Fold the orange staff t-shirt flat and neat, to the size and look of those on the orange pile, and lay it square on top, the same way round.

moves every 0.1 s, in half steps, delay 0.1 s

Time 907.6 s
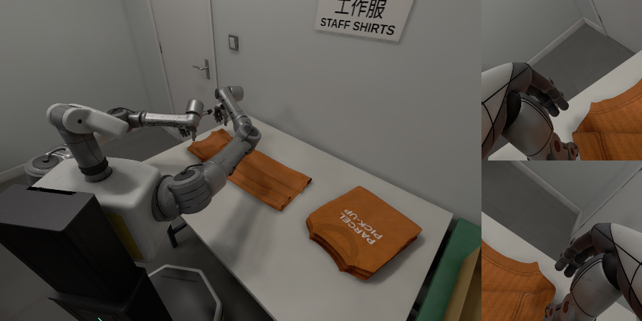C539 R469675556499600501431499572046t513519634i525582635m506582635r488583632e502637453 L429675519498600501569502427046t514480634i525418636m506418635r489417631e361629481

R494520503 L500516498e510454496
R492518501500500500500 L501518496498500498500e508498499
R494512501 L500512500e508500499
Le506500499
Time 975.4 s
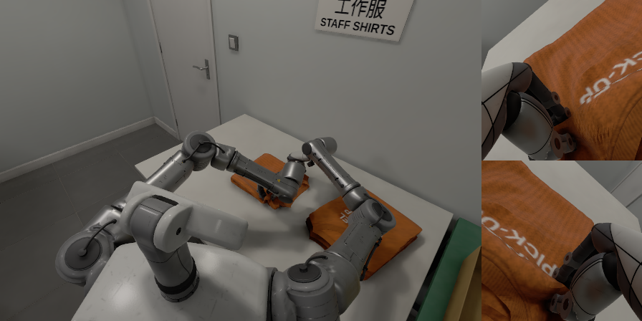C539 R561693462500600501428499569008t515526634i524550634m507552635r488553632e597652361 L527693427500600501572501431009t515473634i525449634m506448635r488447632e464611398

Rt506545482 Lt506456482
Rt506545482 Lt506456482
Rt506545482 Lt506456482
Rt506545482 Lt506456482
Rt506545482 Lt506456482
Rt506545481 Lt506456482
Rt506545481 Lt506456482
Rt506545481 Lt506456482
Rt506545481 Lt506456482
Rt506545481 Lt506456482
Rt506545481 Lt506456482
Rt506545481 Lt506456482
Rt506545481 Lt506456482
Rt506545481 Lt506456482
Rt506545481 Lt506456482
Rt506545481 Lt506456482
Rt506545481 Lt506456482
Rt506545481 Lt506456482
Rt506545481 Lt506456482
Rt506545481 Lt506456482
Rt506545481 Lt506456482
Rt506545481 Lt506456482
Rt506545481 Lt506456482
Rt506545481 Lt506456482
Rt506545481 Lt506456482
Rt506545481 Lt506456482
Rt506545481 Lt506456482
Rt506545481 Lt506456482
Rt506545481 Lt506456482
Rt506545481 Lt506456482
Rt506545481 Lt506456482
Rt506545481 Lt506456482
Rt506545481 Lt506456482
Rt506545481 Lt506456482
Rt506545481 Lt506456482
R498504498t506545481 L496502499500500502500t506456482
R498498498498500502500t506545481 L496496501t506456482
R496490501t506545481 L496488501498502502500t506456482
R496480501t506545481 L496480501t506456482
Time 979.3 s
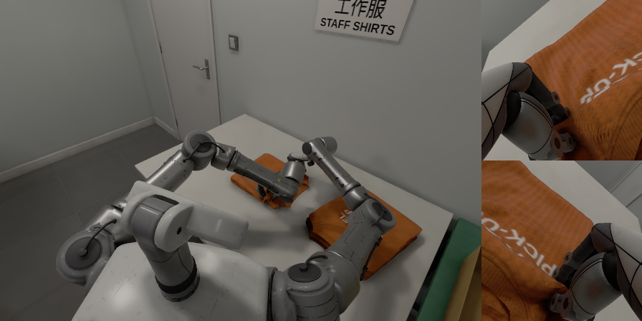C539 R561693462499600500428499569008t515527634i524550634m508552635r488553632e597652361 L527693427499600501572501431008t515473634i525449635m506447636r488447632e464611398

R494472499t506545482 L496472499t505456482
R494466499t506545482 L494466499t505456482
R494462501t506545482 L494464501t506456482
R494460503502500502500t506545481 L494462503502500502500t506456481
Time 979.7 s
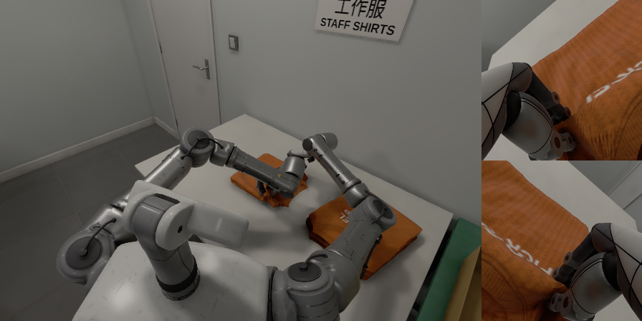C539 R561687463499600500428499569008t515527634i525551634m508553636r488553632e598650362 L526687428499600501572501430008t515472634i525449635m506447636r488447632e462607398

R494460503t506545481 L492460503t506456481
R492458503t506545481 L492458503t506456481
R489456506t506545481 L491456506t506456481
R487456506500500502500t506545481 L487456508t506456481
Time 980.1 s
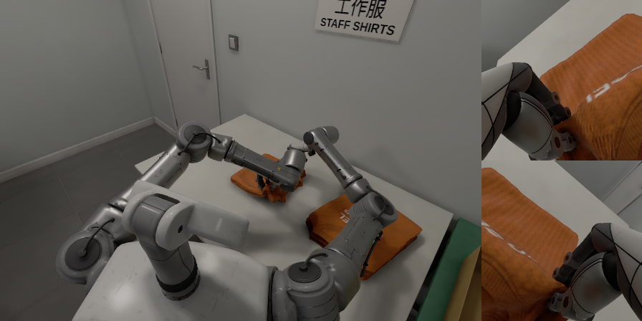C539 R560679464498600501428498570008t515528635i525551635m508553636r488553632e597646363 L526679429498600502571503430008t515472634i525449635m506447636r488447632e461603398

R487458508502500502500t506545481 L485458509502498502500t506456481e495478497
R487458508502500502500t506545481 L485460509t506456481e495474495
R485462509t506545481 L487462508502500502500t506456481e495480497
R485464509502500502500t506545481 L485466509t506456481
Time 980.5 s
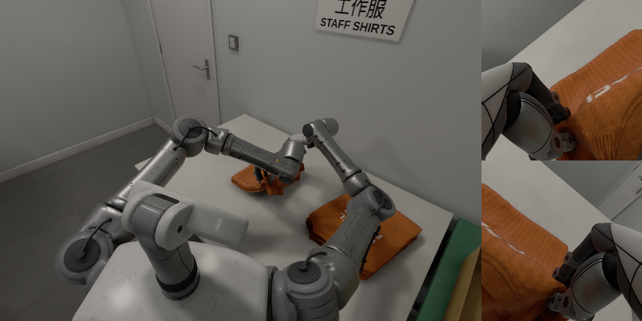C539 R558671466497600502428496570008t515528635i525551635m508553636r488553632e596642366 L523671431497600503572504431008t515472634i525449635m506447636r488447632e459597398

R485468509t506545481 L485468509500500502500t506456481
R487472508502500502500t506545481 L487472508t506456481
R490478504t506545481 L492482503502500502500t506456481
Rt506545480m497486492 Lt506456481
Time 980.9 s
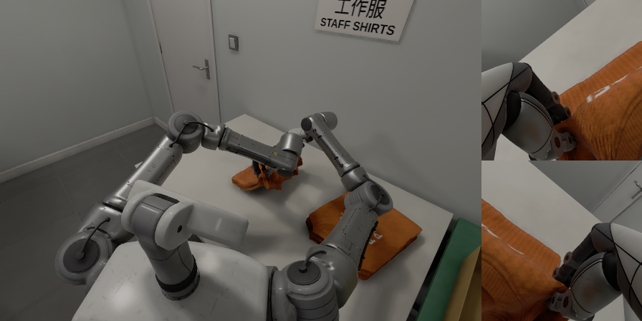C539 R555665468496600503428495570008t515528635i525551635m508553636r488553632e594639368 L521665433496600503572505431008t515472634i525449635m506447636r488447632e456593398

Rt506544480 Lt506456481
Rt506544480 L498498498t506456481
Rt506544481 Lt506456481
R498498498t506544481 Lt506456481
Rt506544481 Lt506456481
Rt506544481 Lt506456481
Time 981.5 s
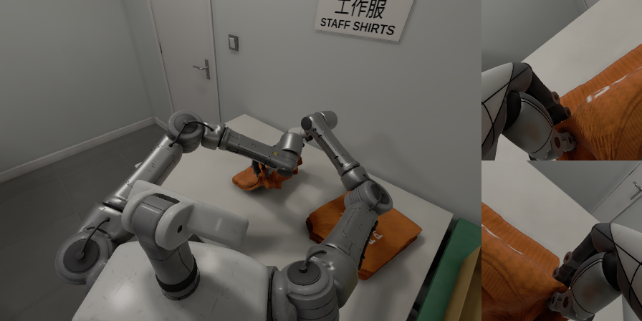C539 R555665468496600504428494570008t515528634i525551635m508553636r488553632e594639368 L521665433495600504572506431008t515472634i525449635m506447636r488447632e456593398

Rt506544481 Lt506456481
Rt506544481 Lt506456481
Rt506544481 Lt506456481
R496494499t506544481 L496494499t506456481
R492486503t506544481 L492486503t506456481
R489480506502500500500t506544481 L487480508t506456481
R485476509t506544481 L485478509t506456481e495484497
R485474509t506544481 L485476509t506456481e499476492
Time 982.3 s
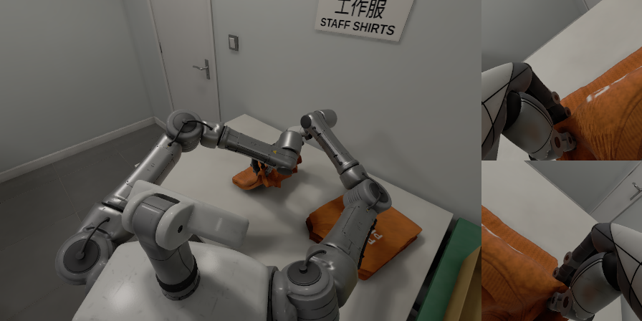C539 R554663469496600504428494570008t515528634i525551635m508553636r488553632e593638369 L520663434495600504572506430008t515472634i525449635m506447636r488447632e455592398

R487474508t506544481 L487474508t506456481e498474490
R485474509t506544481 L486474511t506456481e497480492
R484472511502500502500t506544481 L484472513t506456481
R484470511t506544481 L482470513502500500500t506456481
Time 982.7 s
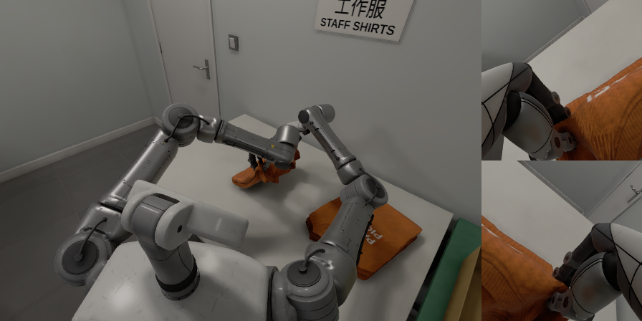C539 R552658472496600504428494570008t515528634i525551635m508553636r488553632e590635372 L517658436495600504572506430008t515472634i525449635m506447636r488447632e454586396

R484468511t506544481 L484470511t506456481
R484468511t506544481 L484468511t506456481
R484468511t506544481 L482468511500500502500t506456481
R482466511t506544481 L482468511t506456481
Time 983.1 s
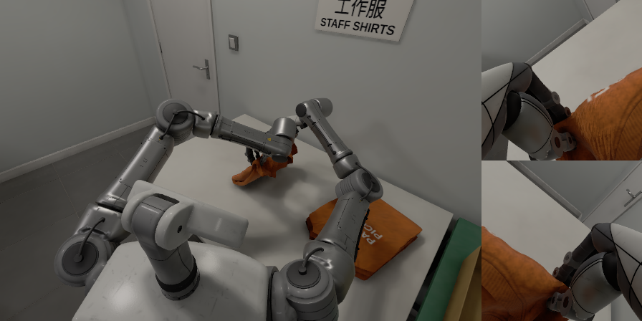C539 R549653474495600505429493570008t515528634i525551635m508553636r488553632e587631375 L514652439496600505572507430008t515472634i525449635m506447636r488447632e451583396

R482466511502500502500t506544481 L482466511t506456481
R482464511t506544481 L480464514502502500500t506456481
R482464511502502502500t506544481 L480464514502502502500t506456481
R481462509t506544481 L480464512502502502500t506456481
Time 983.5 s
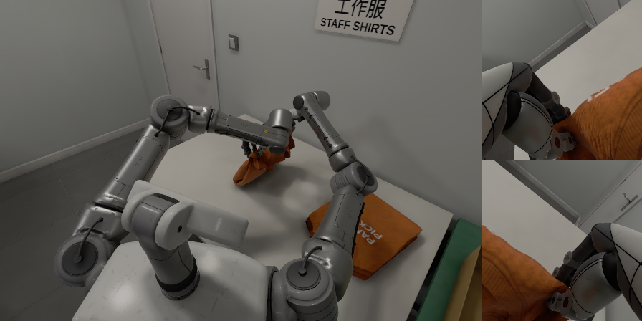C539 R546646477494600506429492570008t515528634i525551635m508553636r488553632e583627378 L511646442495600505571507430008t515472634i525449635m506447636r488447632e447580396

R483462509502504500500t506544481 L478462512502502502500t506456481
R483460507502504502500t506544481 L476462514502504502500t506456481
R482460503502506502500t506544481 L474460515502508502500t506456481
R482460501502508502500t506544481e489474506 L474460515502510502500t506456481e475482498
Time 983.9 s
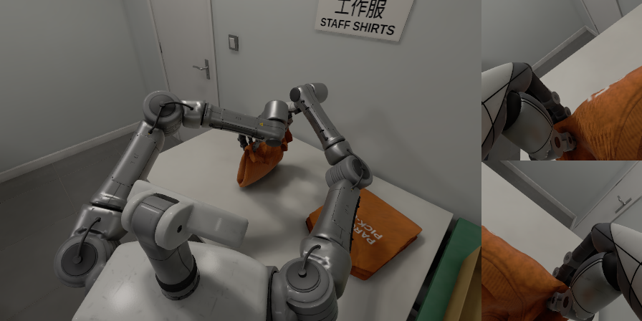C539 R542639480493600507431491571008t515528634i525551635m508553636r488553632e579623380 L507639446493600507569509429008t515472634i525449635m506447636r488447632e444577395

R484460501502512502500t506544481 L472460513502510502500t506456481e475480496
R486462498502512502500t506544481 L472462515502510500500t506456482
R485466496502512502500t506544481 L472468515502512500500t506456482
R485470496502512502500t506544481 L472472515502514502500t506456482
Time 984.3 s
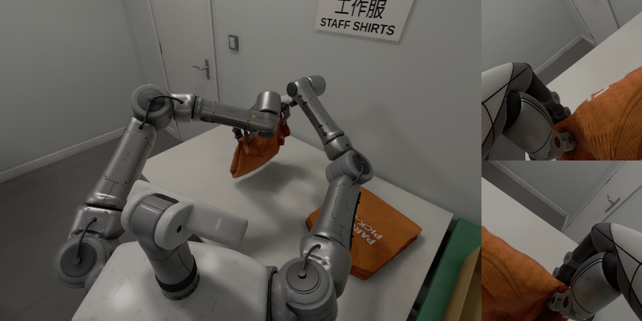C539 R539631481493599508436489576008t515528634i525551635m508554636r488553632e578618380 L502631449493599508564511424008t515472634i525449635m506447636r488447632e438572395

R485474494502514502500t506544481 L470476513500514502500t506456481
R486478492502516500500t506544481 L472478513500514500500t506456481i493522488
R486480490502516500500t506544481 L472480513502516500500t506456481
R486482488500518502500t506544481 L470482513502518500500t506456481
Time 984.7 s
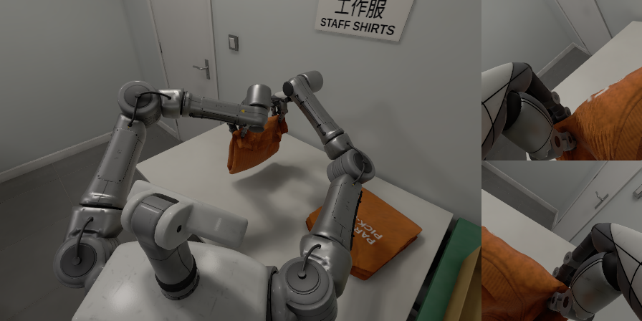C539 R537626480493599510444487582008t515528634i525551635m508554636r488553632e579617380 L496626453493599510556512418008t515472634i525449635m506446636r488447632e430570395

R487484484500520502500t506544481 L470482513502520500500t506456481
R487484482500522500500t506544481 L470484515500522500500t506456481
R487484482502522500500t506544481 L470486515500522500500t506456481
R487486482502522500500t506544481 L472488515500522500500t506456481
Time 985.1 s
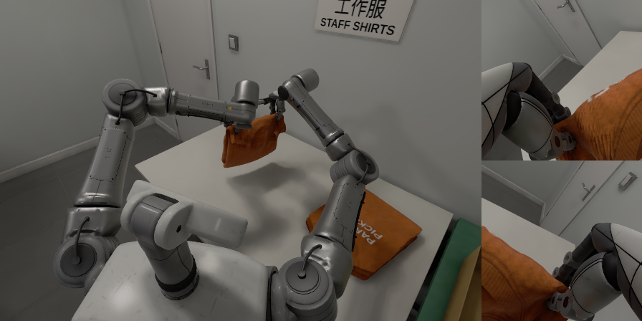C539 R535623478494599512456487589008t515528634i525551635m508554636r488553632e581617378 L491623456494599512544513411008t515472634i525449635m506446636r488447632e420569395

R486490480500522500500t506544481 L474490515502522500500t506456481
R486492480500520500500t506544481 L476492514502520500500t506456481
R489494482500520500500t506544481 L476494514502520500500t506456481
R489496482500520500500t506544481 L478496514500520500500t506456481
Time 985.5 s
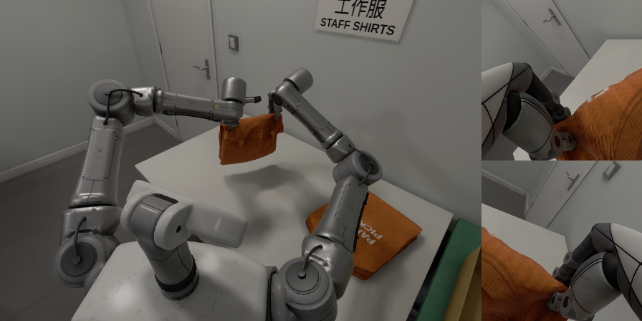C539 R533621474496599513470486594008t515528634i525551635m508553636r488553632e583617377 L486621459496599513530514406008t515472634i525449635m506446636r488447632e411569396

R489498482500518500500t506544481 L480498514500520500500t506456481
R489498482500518500500t506544481 L484498513500518498500t506456481
R489498484498518500500t506544481 L484498513500518498500t506456481
R489498484498518500500t506544481 L486498511500518500500t506456481
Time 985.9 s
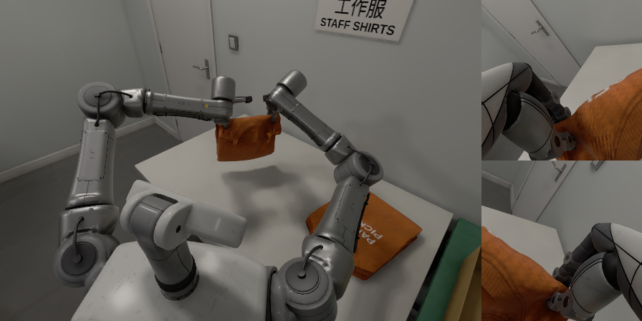C539 R531621471498599514483486597008t515528634i525551635m508553636r488553632e584617377 L482621463497599513517514402008t515472634i525449635m506446636r488447632e404571396

R489498484500516500500t506544481 L486498511500516500500t506456481
R489496482500516500500t506544481 L488498510500516500500t506456481
R491496483500516500500t506544481 L488498510500516500500t506456481
R489498486500514500500t506544481 L490498510500516498500t506456481
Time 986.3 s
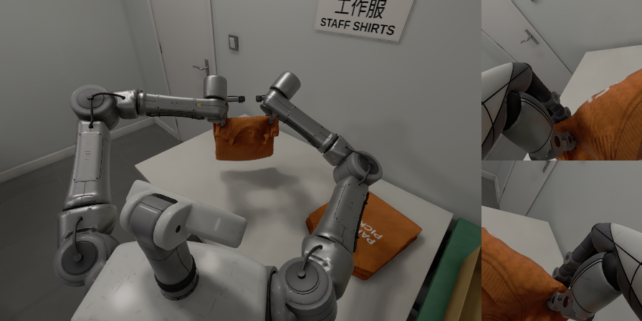C539 R529621468499599514495486599008t515528634i525551635m508553636r488553632e583617377 L480621466499599513506513401008t515472634i525449635m506446636r488447632e398573396

R489498486500514500500t506544481 L489498508500514498500t506456481
R489498486500514500500t506544481 L489498508502514500500t506456481
R489496486500514500500t506544481e491492506 L493496507502514500500t506456481
R492498487500512500500t506544481e494494503 L495498507500512500500t506456481
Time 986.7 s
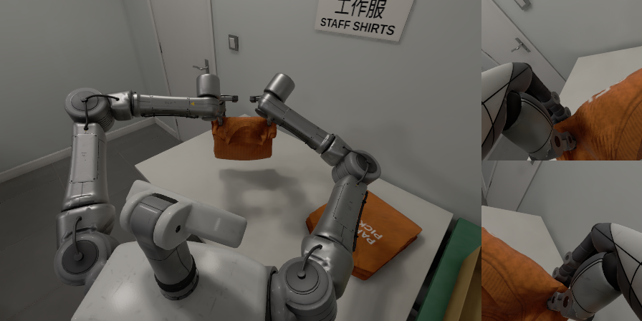C539 R527621466500599514505486599008t515529634i525551635m508553636r488553632e582617378 L478621468501599513495513401008t515472634i525449635m506446636r488447632e394575396

R494498487500510500500t506544481 L495498505500512500500t506456481
R494500487498510500500t506544481 L495498505500512500500t506456481
R492496489498510500500t506544481 L495496505500510500500t506456481
R494496491500508498500t506544481 L496498503500508500500t506456481
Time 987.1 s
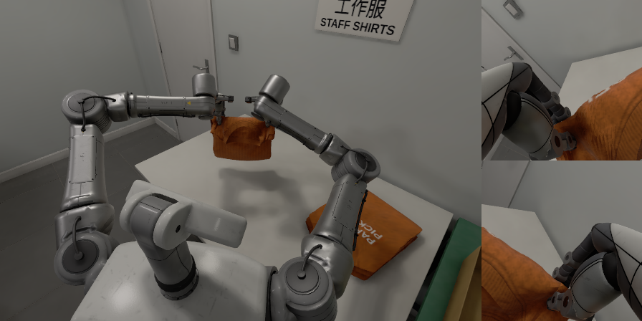C539 R526621463501599514512486598007t515529634i525551635m508553636r488553632e581615378 L477621470502599513487514402008t515471634i525449635m506446636r488447632e392576396

Rt506544481 L498498500t506457481
R499498496500502500500t506544481 Lt506457481
Rt506544481 Lt506457481
Rt506544481 Lt506457481
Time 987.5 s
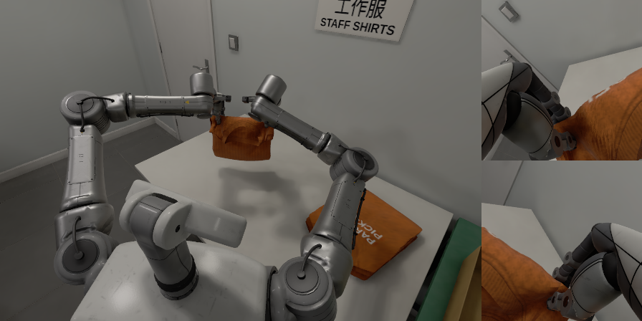C539 R525621463502599513516486598007t515529634i525551635m508553636r488553632e580615379 L476621470502599513484513402008t515471634i525449635m506446636r488447632e391577396

Rt506544481 Lt506457481
Rt506544481 Lt506457481
R502496498t506544481 L501498496t506457481
Rt506544481 Lt506457481
Rt506544481 Lt506457481
Rt506544481 Lt506457481
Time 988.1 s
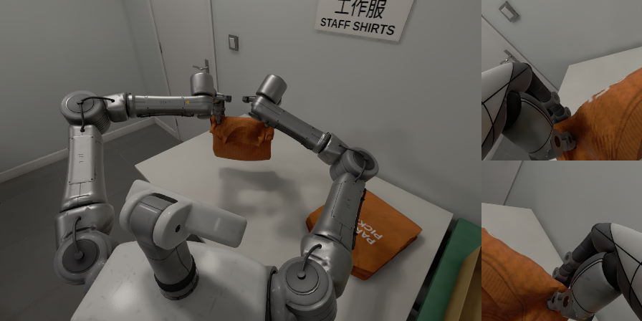C539 R525621463502599513516487598007t515529634i525551635m508553636r488553632e581615379 L477621470502599513484514402008t515471634i525449635m506446636r488447632e391577397

Rt506544481 Lt506457481
Rt506544481 Lt506457481
Rt506544481 Lt506457481
Rt506544481 Lt506457481
Rt506544481 Lt506457481 B500501496
Rt506544481 Lt506457481 B500502487
Rt506544481 Lt506457481 B501504475
Rt506544481 Lt506457481 B502506464
Rt506544481 L502498498500500500500t506457481 B502507454
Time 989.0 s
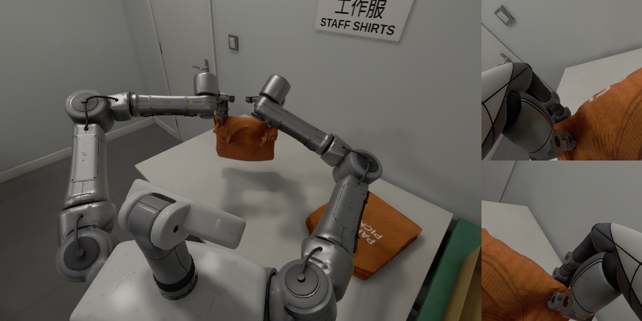C539 R530621461503599513519487597007t515529634i525551635m508553636r488553632e583615375 L482621470503599513480514403008t515471634i525449635m506446636r488447632e394577399

Rt506544481 L500498498t506457481 B502508445
R501498496t506544481 Lt506457481 B503510436
Rt506544481 Lt506457481 B504511429
Rt506544481 Lt506457481 B504512423
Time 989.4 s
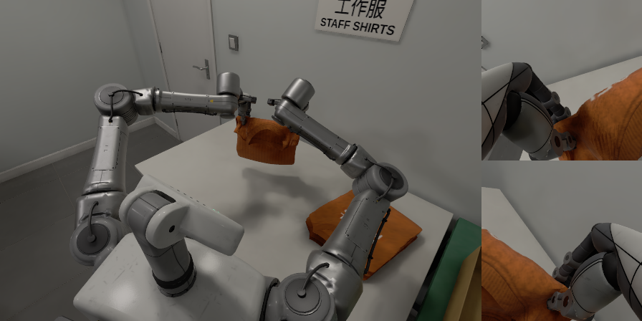C539 R554621451505599513534487593007t515529634i525551635m508553636r488553632e592615358 L507621468505599513466513407008t515471634i525449635m506446637r488447632e409577411

Rt506544481 Lt506457481 B503513420
Rt506544481 Lt506457481 B503513417
Rt506544481 Lt506457481 B504513416
Rt506544481 Lt506457481 B504513417
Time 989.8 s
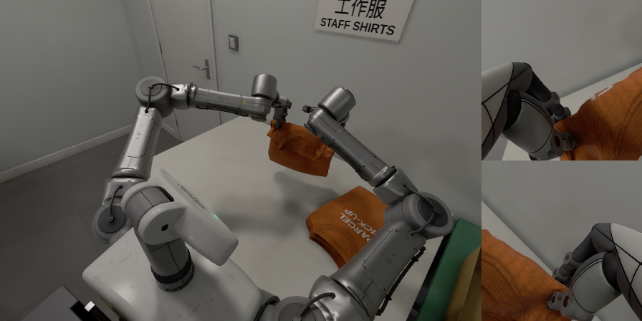C539 R584621430507599511554487583007t515529634i525551635m508553636r488553632e601615331 L543621457507599511446513417008t515471634i525449635m506446637r488447632e435577424

Rt506543481 Lt506457481 B504513419
Rt506543481 Lt506457481 B504512424
Rt506544481 Lt505457481 B504511429
Rt506543481 Lt505457481 B503510436
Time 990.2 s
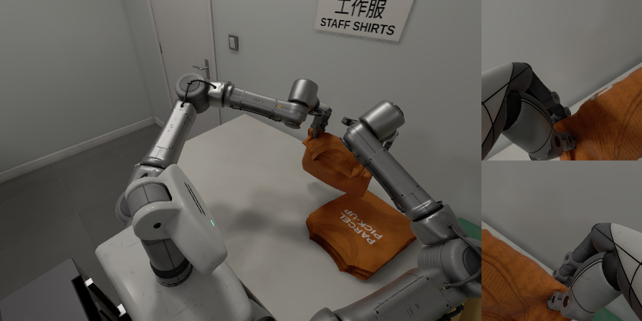C539 R610621402510599509572487569007t515529634i525551635m508553636r488553632e604615302 L576621438510599509428513432008t515471634i525448635m506446637r488447632e463577431

Rt506543481 Lt505457481 B502508444
Rt506543481 Lt505457481 B502507454
Rt506543481 Lt505457481 B501505465
Rt506543481 Lt505457481 B501504476
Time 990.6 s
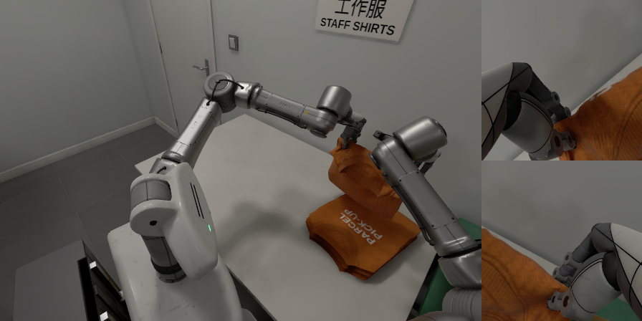C539 R624621379511599508582486556007t515529634i525551635m508553636r488553632e602615281 L596621420511599508418513444007t515471634i525448635m506446637r488447632e484577431

Rt506543481 Lt505457481 B500502487
Rt506543481 Lt505457481
Rt506543481 Lt505457481
Rt506543481 Lt505457481
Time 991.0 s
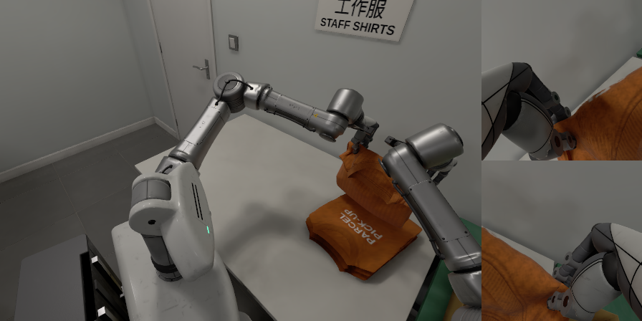C539 R627621372511599507584487552007t515529634i525551635m508553636r488553632e600615275 L601621414511599507416513448007t515471634i525448635m506446637r488447632e489577431

Rt506543481 Lt505457481
Rt506543481 Lt505457481
Rt506543481 Lt505457481
Rt506543481 Lt505457481
Rt506543481 Lt505457481
Rt506543481 Lt505457481
Rt506543481 Lt505457481
Rt506543481 Lt505457481
Rt506543481 Lt505457481
Rt506543481 Lt505457481
Rt506543481 Lt505457481
Rt506543481 Lt505457481
Rt506543481 Lt505457481
Rt506543481 Lt505457481
Rt506543481 Lt505457481
Rt506543481 Lt505457481
Rt506543481 Lt505457481
Rt506543481 Lt505457481
Rt506543481 Lt505457481
Rt506543481 Lt505457481
Rt506543481 Lt505457481
Rt506543481 Lt505457481
Rt506543481 Lt505457481
Rt506543481 Lt505457481
Rt506543481 Lt505457481
Rt506543481 Lt505457481
Rt506543481 Lt505457481
Rt506543481 Lt505457481
Rt506543481 Lt505457481
Rt506543481 Lt505457481
Rt506543481 Lt505457481
Rt506543481 Lt505457481
Rt506543481 Lt505457481
Rt506543481 Lt505457481
Rt506543481 Lt505457481
Rt506543481 Lt505457481
Rt506543481 Lt505457481
Rt506543481 Lt505457481
Rt506543481 Lt505457481
Rt506543481 Lt505457481
Rt506543481 Lt505457481
Rt506543481 Lt505457481
Rt506543481 Lt505457481
Rt506543481 Lt505457481
Rt506543481 Lt505457481
Rt506543481 Lt505457481
Rt506543481 Lt505457481
Rt506543481 Lt505457481
Rt506543481 Lt505457481
Rt506543481 Lt505457481
Rt506543481 Lt505457481
Rt506543481 Lt505457481
Rt506543481 Lt505457481
Rt506543481 Lt505457481
Rt506543481 Lt505457481
Rt506543481 Lt505457481
Rt506543481 Lt505457481
Rt506543481 Lt505457481
Rt506543481 Lt505457481
Rt506543481 Lt505457481
Rt506543481 Lt505457481
Rt506543481 Lt505457481
Rt506543481 Lt505457481
Rt506543481 Lt505457481
Rt506543481 Lt505457481
Rt506543481 Lt505457481
Rt506543481 Lt505457481
Rt506543481 Lt505457481
Rt506543481 Lt505457481
Rt506543481 Lt505457481
Rt506543481 Lt505457481
Rt506543481 Lt505457481
Rt506543481 Lt505457481
Rt506543481 Lt505457481
Rt506543481 Lt505457481
Rt506543481 Lt505457481
Rt506543481 Lt505457481
Rt506543481 Lt505457481
Rt506543481 Lt505457481
Rt506543481 Lt505457481
Rt506543481 Lt505457481
Rt506543481 Lt505457481
Rt506543481 Lt505457481
Rt506543481 Lt505457481
Rt506543481 Lt505457481
Rt506543481 Lt505457481
Rt506543481 Lt505457481
Rt506543481 Lt505457481
Rt506543481 Lt505457481
Rt506543481 Lt505457481
Rt506543481 Lt505457481
Rt506543481 Lt505457481
R500498500t506543481 L500498500t505457481
R506498501t506543481 L508498501t505457481
R513498502t506543481 L516498501t505457481
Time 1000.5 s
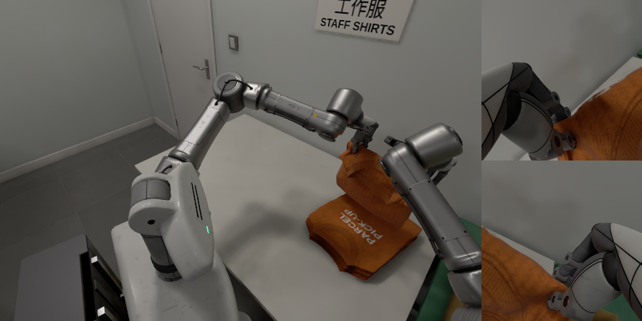C539 R627621372512599507584487552007t515529634i525551635m508553636r488553632e600615276 L601621414511599507416513448007t515471634i525448635m506446637r488447632e489577431

R519498503t506543481 L521500503t505457481
R521498503500502500500t506543481 L521500505t505457481
R521498503t506543481 L521500505500502498500t505457481
R519498503502502500500t506543481 L523498504500504498500t505457481
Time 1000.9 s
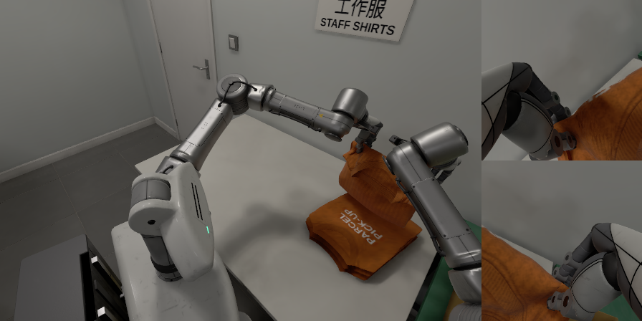C539 R631621373511599507585487552007t515529634i525551635m508553636r488553632e600615277 L606621415511599507416513448007t515471634i525448635m506446637r488447632e493578429

R521500505502502500500t506543481 L523500504t505457481
R521500505t506543481 L525500504502502500500t505457481
R523502504500504500500t506543481 L525502506502502500500t505457481
R523502504t506543481 L525500506t505457481
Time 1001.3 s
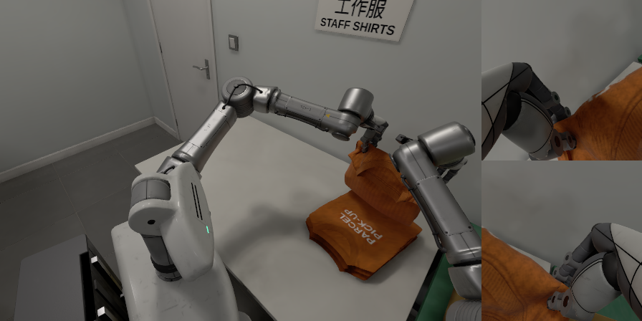C539 R636622374511599507585487551007t515529634i525551635m508553636r488553632e600615278 L611622416512599507415514449007t515471634i525448635m506446637r488447632e497580427

R523502504t506543481 L525502506500502498500t505457481
R523500504t506543481 L525502506t505457481
R523502504500502498500t506543481 L523504506t505457481
R523504506t506543481 L523504506500502500500t505457481e525510481
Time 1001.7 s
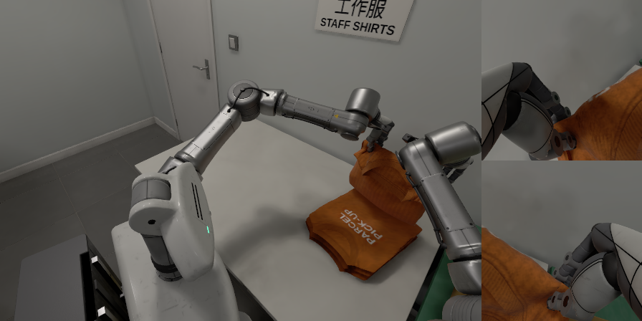C539 R641622376511599507586487550007t515529634i525551635m508553636r488553632e599615280 L617622418512599507414514450007t515471634i525448635m506446637r488447632e501582425

R522504508t506543481 L524504508t505457481
R522506508t506543481 L523504506t505457481
R523508506t506543481 L522508508t505457481
R524512508t506543481 L524512508t505457481
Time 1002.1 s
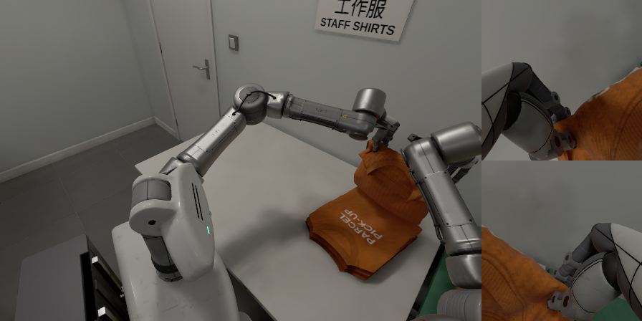C539 R647624377512599506586487550007t515529634i525551635m508553636r488553632e599615283 L622624420512599507414513451007t515471634i525448635m506446637r488447632e506583422

R524514508t506543481 L524514510t505457481
R522516508t506543481 L522516508t505457481
R517518505t506543481 L515518507t505457481
R511520504t506543481 L511520504t505457481
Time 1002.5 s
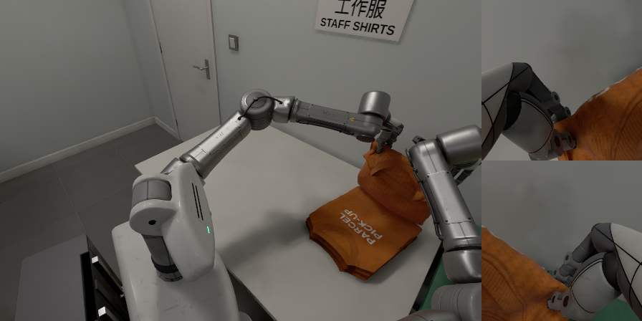C539 R652627379512599506586487550007t515529634i525551635m508553636r488553632e598616285 L628627422512599507414513451007t515471634i525448635m506446637r488447632e510587419

R504520501t506543481 L504520501t505457481
R498522498t506543481 L495522497t505457481
R489524494t506543481e504514487 L489526494t505457481
R482526491t506543481e505520483 L482528491t505457481
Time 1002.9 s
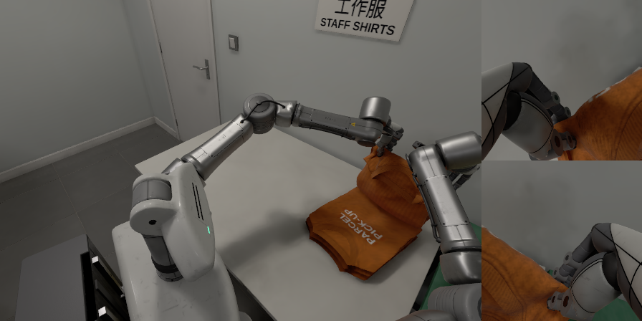C539 R654632380512599506586487549007t515529634i525551635m508553636r488553632e598619285 L630632422512599507414514451007t515471634i525448635m506446637r488447632e512590419

R480526489t506543481e504522487 L480528489t505457481
R478530488t506543481e504526485 L478528488t505457481e499516506
R478528488t506543481 L476526488t505457481e490508512
R475524484500500502500t506543481 L473524484t505457481
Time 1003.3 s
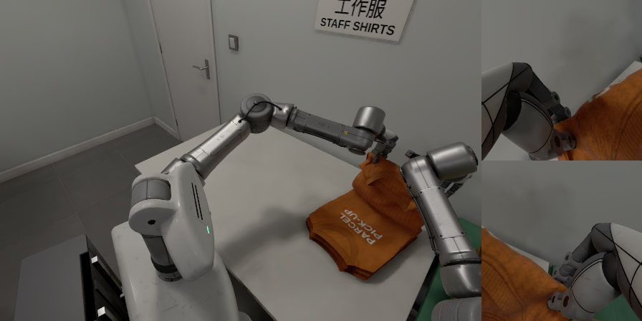C539 R651638378512599507586486549007t515529634i525551635m508553636r488553632e600623281 L626638420512599507414514451007t515471634i525448635m506446637r488447632e509591423

R471522483t506543481 L471524483498502502500t505457481
R468526481499500504500t506543481 L468526481t505457481
R468524481497502505500t506543481 L466524481497500505500t505457481
R468522481497502507500t506543481 L466524481497500507500t505457481
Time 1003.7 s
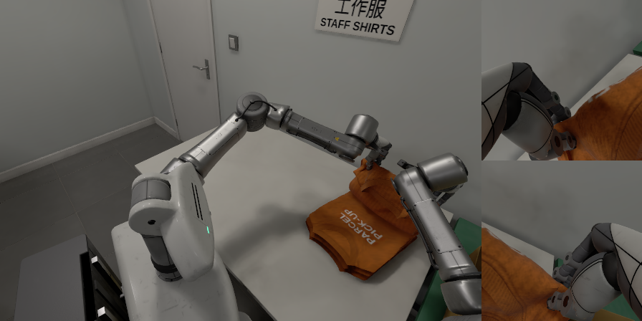C539 R645644375511599507586487550007t515529634i525551635m508553636r488553632e601627275 L621644417511599507414513451007t515471634i525448635m506446637r488447632e506592426

R466522481497500507500t506543481 L468522481497500507500t505457481
R468522481497500507500t506543481 L468522481497502507500t505457481
R471522483495500507500t506543481 L470522481495502507500t505457481
R473522484495500507500t506543481 L471522483495500507500t505457481e496500503
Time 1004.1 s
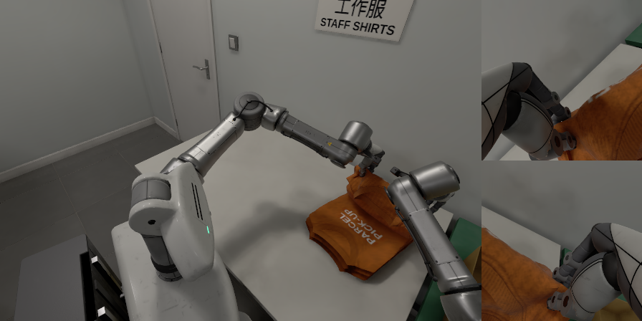C539 R639649371507600505586491550007t515529634i525551635m508553636r488553632e601630272 L615649413507600505414509450007t515471634i525449635m506446637r488447632e503592429

R473522484495500509500t506543481 L473522484495500507500t505457481
R473520484494500511500t506543481 L473522486493500509500t505457481
R475520486494502511500t506543481 L475520486494500511500t505457481
R476520488492500512500t506543481 L477520486494502513500t505457481
